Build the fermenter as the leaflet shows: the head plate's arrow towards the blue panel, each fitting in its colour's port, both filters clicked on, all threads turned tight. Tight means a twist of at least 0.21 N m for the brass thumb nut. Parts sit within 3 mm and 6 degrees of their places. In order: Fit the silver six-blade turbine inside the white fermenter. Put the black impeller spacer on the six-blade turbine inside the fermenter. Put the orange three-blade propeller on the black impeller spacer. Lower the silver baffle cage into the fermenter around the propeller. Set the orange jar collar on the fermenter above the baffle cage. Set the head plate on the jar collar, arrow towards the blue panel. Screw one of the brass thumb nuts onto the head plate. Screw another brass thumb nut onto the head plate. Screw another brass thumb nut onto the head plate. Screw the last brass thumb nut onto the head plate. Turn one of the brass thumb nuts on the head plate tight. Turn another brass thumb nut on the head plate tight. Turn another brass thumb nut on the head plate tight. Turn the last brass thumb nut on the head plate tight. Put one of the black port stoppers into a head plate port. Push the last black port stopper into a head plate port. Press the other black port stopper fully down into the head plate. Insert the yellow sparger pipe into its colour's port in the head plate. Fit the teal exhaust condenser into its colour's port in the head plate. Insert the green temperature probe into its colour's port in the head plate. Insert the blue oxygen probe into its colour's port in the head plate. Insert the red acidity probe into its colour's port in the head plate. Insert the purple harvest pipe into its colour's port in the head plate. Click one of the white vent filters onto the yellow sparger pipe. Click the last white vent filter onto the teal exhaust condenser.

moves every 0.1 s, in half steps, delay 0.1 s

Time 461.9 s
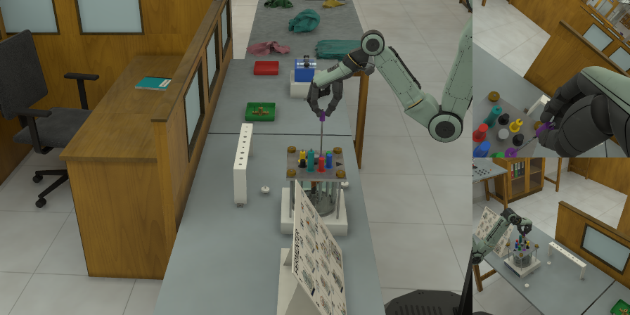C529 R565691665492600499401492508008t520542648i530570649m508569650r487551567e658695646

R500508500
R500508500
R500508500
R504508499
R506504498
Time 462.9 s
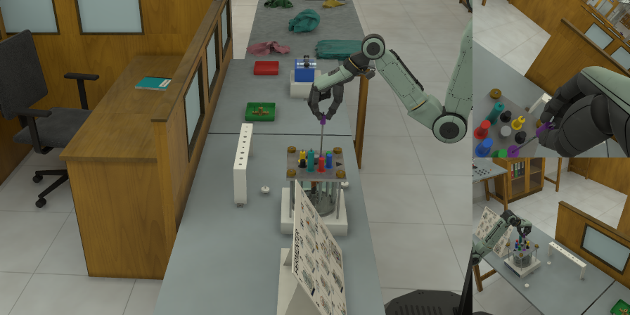C529 R565694664492600499401492508008t519542649i530570649m508569650r487551567e661696645

R502520499
R504544499
R504564499
R503574500
R500580500
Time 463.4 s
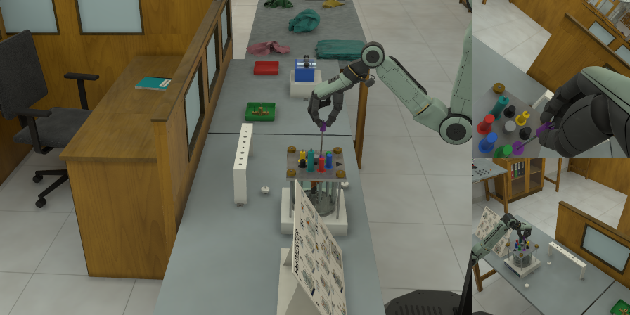C529 R566702664493600499401493508008t519542649i530570649m508569650r487551567e667696643

R500580500
R502572499
R502558499
R502542499
R501532502
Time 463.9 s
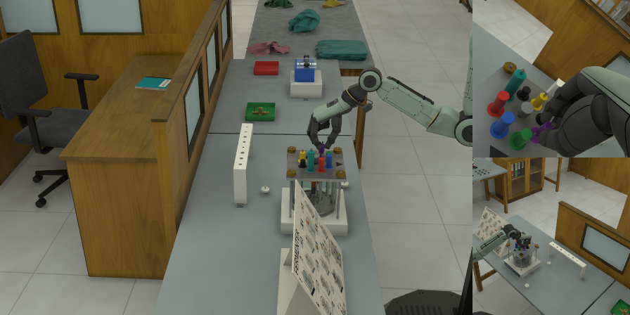C529 R566722664492600498401493508008t519542649i530570649m508569650r487551567e677696640

R498520501
R494510500t500509497i500496499m500495498
R496508501t500503499i500499499m500498499
Rt500499500i499500500m500501500
Rt500499500i499501500
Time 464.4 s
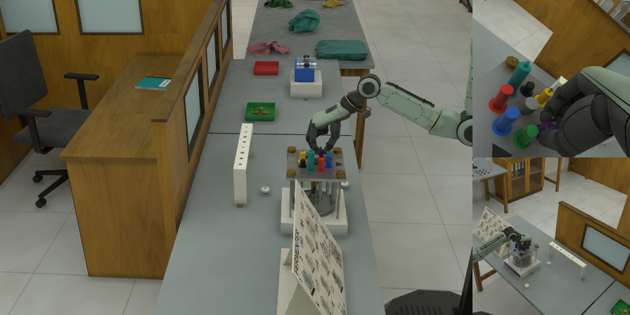C529 R565726664492600499401492508008t519542649i531570649m508569650r487551567e677696639

R500504500t500499500m500502500
Rt500499500i500501500
Rt500497500i500503500m500503500
Rt501495500i500506500m500506500r500499503
Rt501496500r500497507
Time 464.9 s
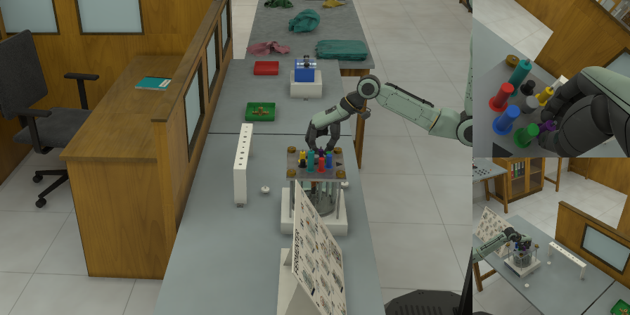C529 R565727664492600499401492508014t519539649i530573650m508572650r487551567e677696639

Rt501498500i500503500m500503500r500497509
R500498500i500500501r500498508
R500492500t500501500m500499500r500500505
R500484500r500500503
R500476500
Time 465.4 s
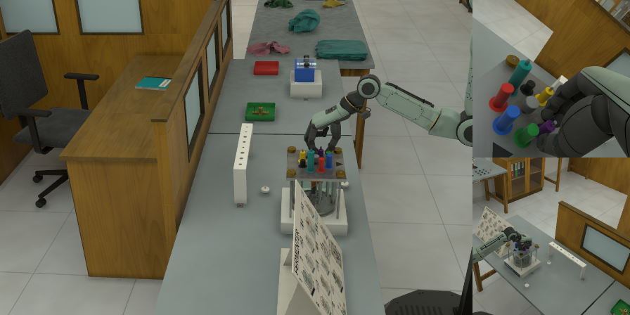C529 R565726664492600499401492508022t520536649i530577650m508576650r487548578e677696639

R498474501r500500501
R500484500i500499500
hold
hold
hold
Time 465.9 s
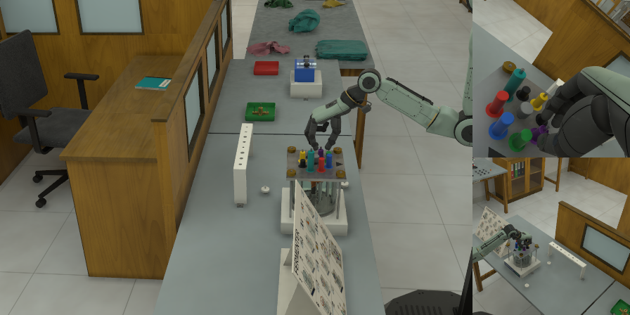C529 R565722664492600499401492508020t520537649i530576651m508575650r487548579e676696640

R498484515500498500500t500497500i500502500m500503500
R496474535t500494500i500506500m500506500
R496490562502496499500t500491500i500509500m500509500
R497514582500494497500t500489500i500511500m500511500
R511526589500494497500
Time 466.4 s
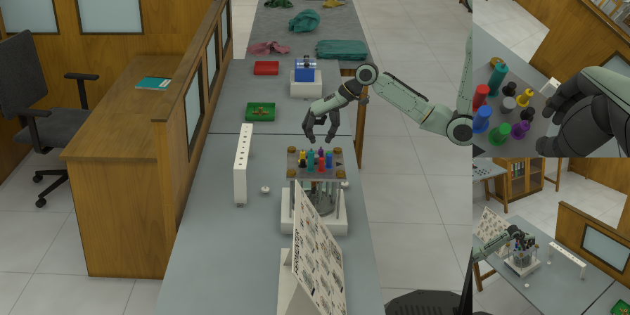C529 R564719674493600499400493505034t519530649i530583651m508583650r487548579e671696642

R528530584502494499500
R551530570502494499500
R568528557502496499500
R579532545502496499500
R581540535503494497500
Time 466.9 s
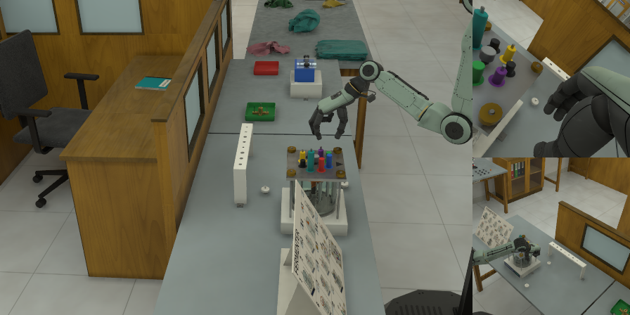C529 R577727694494600498400494500046t519523649i530589651m508589650r487548579e669696643

R570554529503494497500
R557572522502494496500
R540586515502494496500
R526592509500494497500
R514590504500494497500
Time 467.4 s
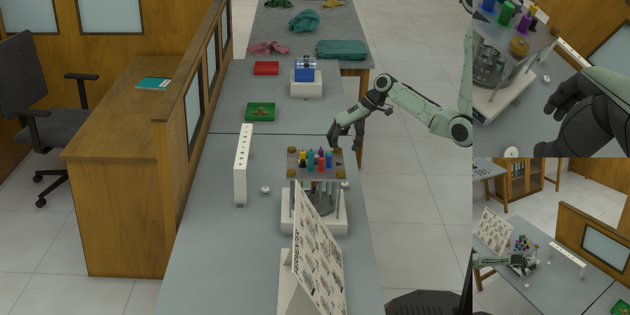C529 R592746701495600499400495494046t519523649i530589651m508589650r487548579e674696638

R505584503503496497500
R501568502
R502548499502498499500
R502524499
R500508500
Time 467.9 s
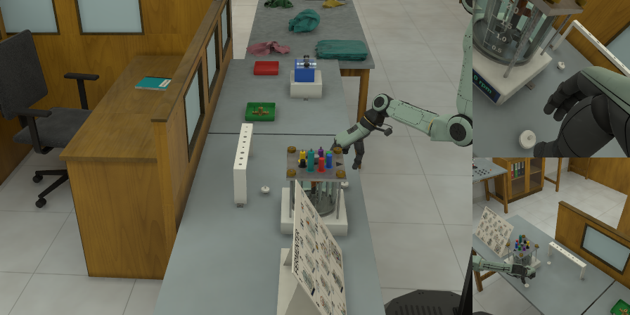C529 R594765701497600499401497490046t519523649i530589651m508589650r487548579e673696639

hold
hold
R500524497
R500548494500502503500
R500552494
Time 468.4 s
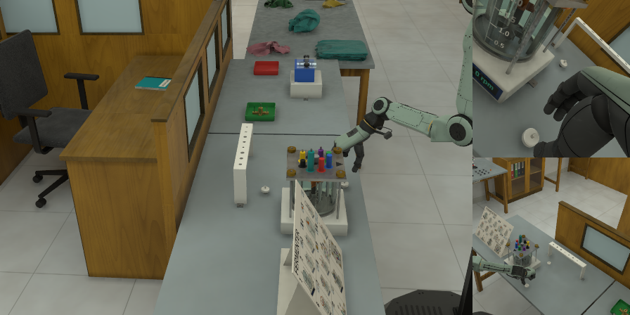C529 R594769701497600500400497491046t519523649i530589651m508589650r487548579e673696639

R502546499
R500538500
R500528500t500504500i500496500m500498500
R500522500i500497500m500499500
R500516500t500508499i500495499m500497499r500500499
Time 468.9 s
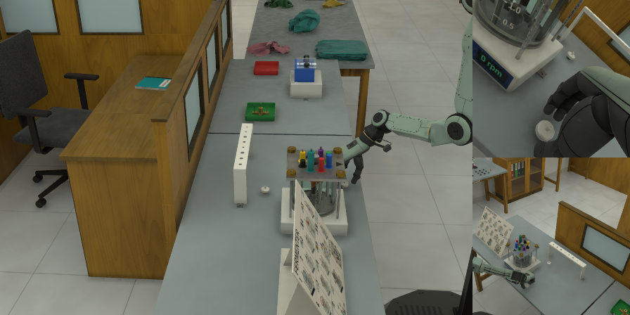C529 R594779700496600500400496491043t519525649i530587651m508588650r487548579e672696641

R500508500t500502500i500499500m500499500r500500501
Rm500497500
R500500500t500498500r500500501
Rt500501500i500497500m500499500
Rt500505500i500493499m500497500
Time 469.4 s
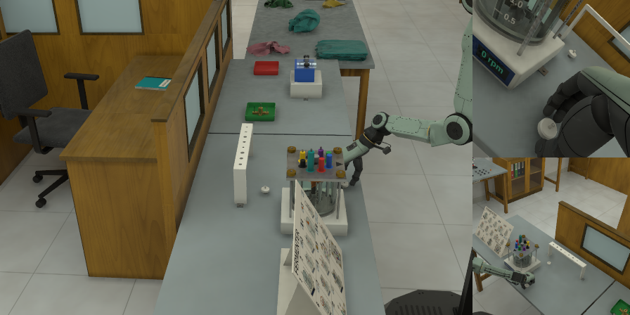C529 R594781701496600500400496491038t519528649i530585651m508585650r487548580e671696641

Rm500495500
Rt500505500i500494500
Rt500505500i500496500m500495500
Rt500499500i500501500m500495500
Rt500499500m500495500
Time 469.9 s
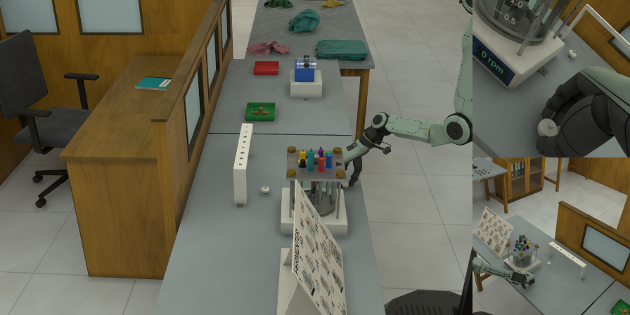C529 R594781700496600500400496491026t519533649i531578650m508579650r487548580e671696641

Rt500505498i500497499m500499499
Rt501513497i500493499m500498498r500500497
Rt501514497r500500496
Rt501510498m500497499
Rt501510498i499493499m500495499r500500496
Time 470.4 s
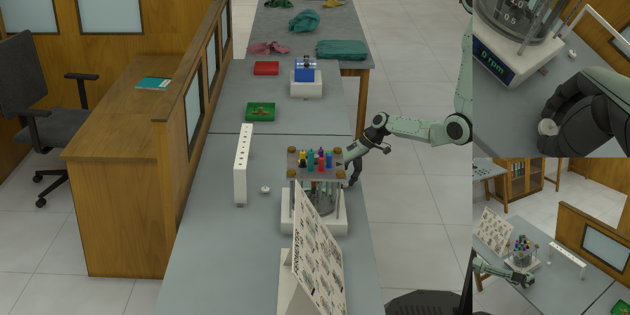C529 R594781700496600500400496491024t519535648i531578650m508579649r487548577e671696641

Rt501512497i498492498m500494498
Rr500500497
Rt502514497m500494498r500501497
R500496500i499492498r500501497
R500474500r500501497
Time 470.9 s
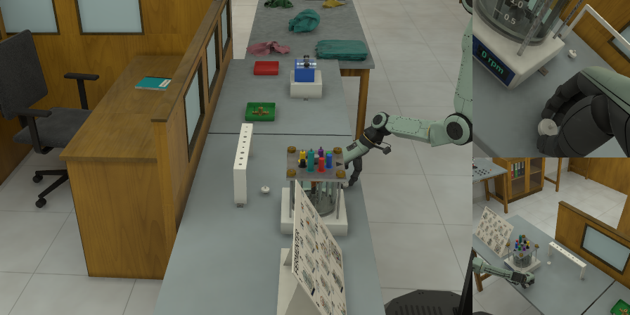C529 R594781700496600500400496491024t519535649i531577650m508578649r487549572e671696641

R500448500t502515496m500494498r500501497
R500424500500502500500i499491497r500501497
R500408500500504500500t502517495i498490497m500493497
R497400497499504498500t502518495m500492497r500502498
R493398495499504498500
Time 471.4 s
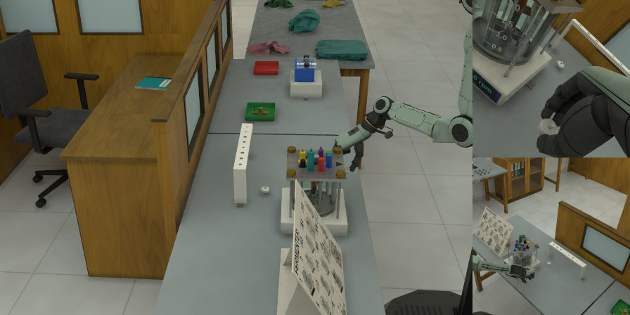C529 R594762700496600500400496493023t519535649i531577650m508578649r487550568e674696637

R487402488499506498500
R479406479
R468410469498504501500
R459416462498504501500
R449426454500504500500
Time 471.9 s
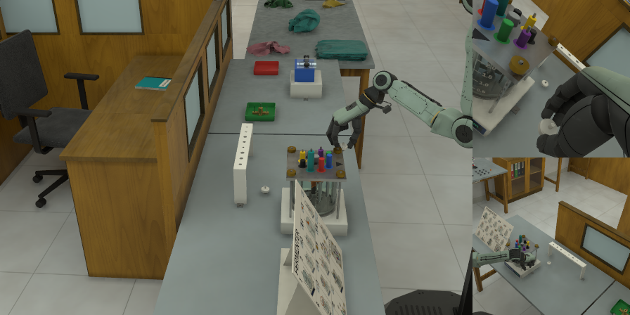C529 R588736695496600500400496498023t519535649i531577650m508578649r487552567e676696636

R444434451500506500500
R440440443
R436446442498504501500
R435452440498506501500
R433456439
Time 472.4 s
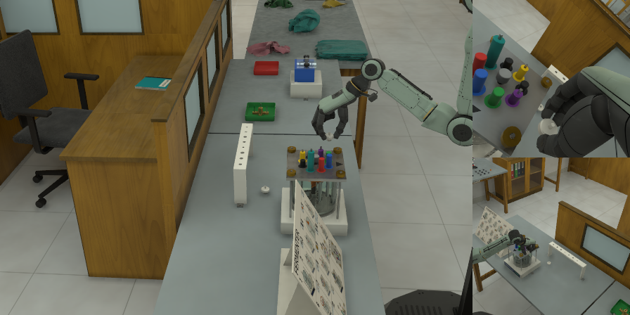C529 R572719680496600501400496503023t519535649i531577650m508578649r487552567e672696641

R432458437498504501500
R432460437498504501500
R432470437498504501500
R439482442498504501500
R460506460
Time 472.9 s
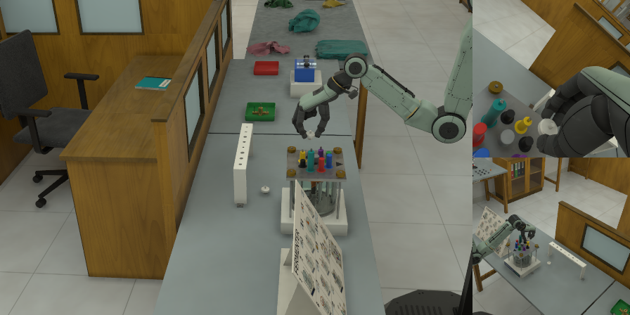C529 R554709663496600501400496507023t519535649i531577650m508578649r487552567e660696645

R483526483
R496522495
R501508502
hold
hold
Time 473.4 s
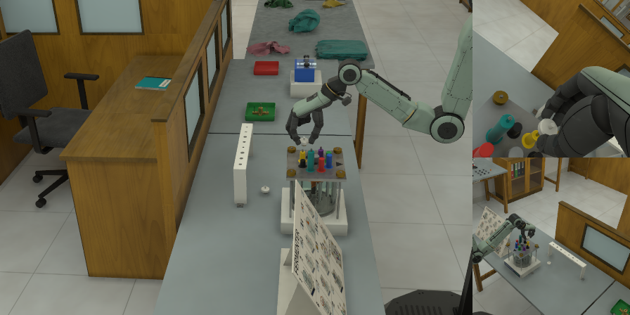C529 R550713659496600500400496508023t519535649i531577650m508578649r487552567e657695645

R497506500
R494514502
R496516501
R498516501
R500518500
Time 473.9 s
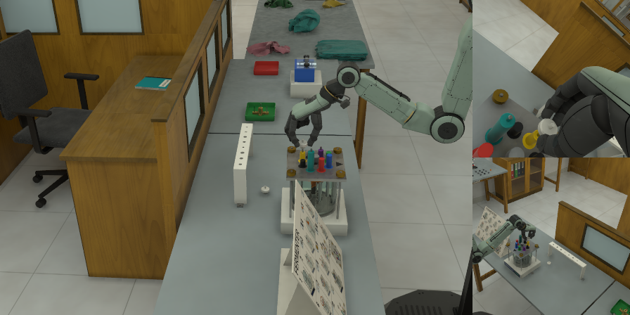C529 R549716659496600500400496508023t519535649i531577650m508578649r487552567e658695645

R500518500
R500514500i499489497m500493498
R500512500
R500508500
hold
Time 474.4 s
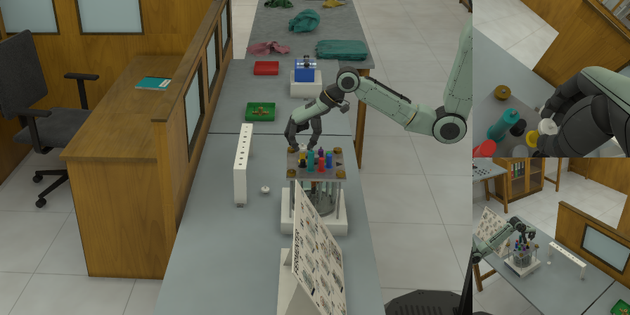C529 R549719659496600500400496508023t519535649i532576650m508578650r487552567e659695644

hold
Rt502513496i498492497m499495498
Rt501505499i499497499m500498499
Rt500499500i500501500m500501500
hold
Ri500501500m500501500
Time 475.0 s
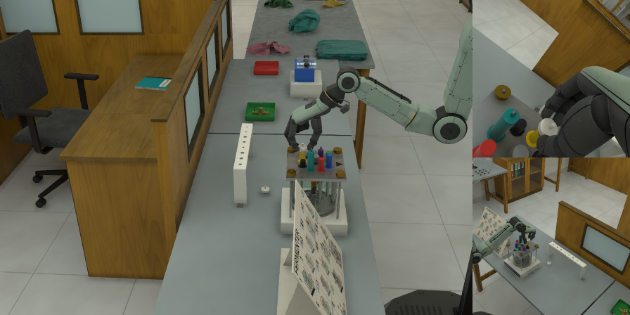C529 R549719659495600500400495508025t519534649i531577650m508578649r487552567e659696644

Rt500499500i500501500m500501500
Rt500497500i500503500m500503500
Rt500496500i500504500m500504500
Ri500503500
Rt500499500i500502500m500501500r500498505
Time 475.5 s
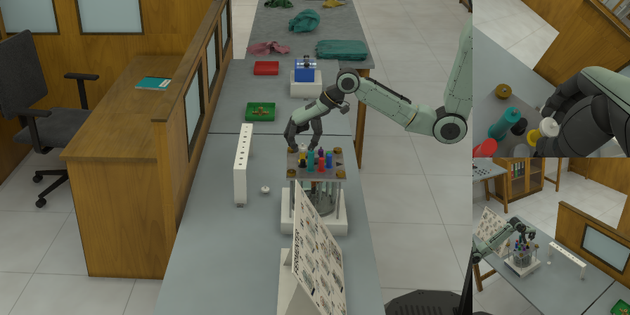C529 R549720659496600500400496508031t519531649i532581650m508582650r487552567e660696644

R500496500i499501500m500499500r500496508
R500484500i499500500r500497509
R500474500t500503500i499497500r500499509
R503474500500502503500t500506500i500494500m500496500
R507482502498500504500m500496500r500500503
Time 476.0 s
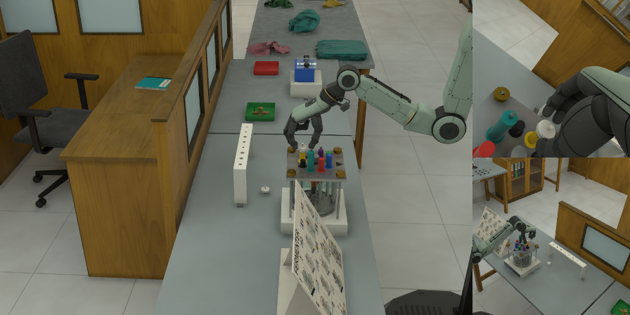C529 R549717659496600500400496508033t519530649i531582650m508582649r487548577e659695645

R504490502498500504500t500505500i500494500m500496500
R501498502t500504500i500494500m500496500
R500502500t500504500i500494500m500496500
Rt500504500i500494500m500496500
R500502500t500505500i500494500m500496500
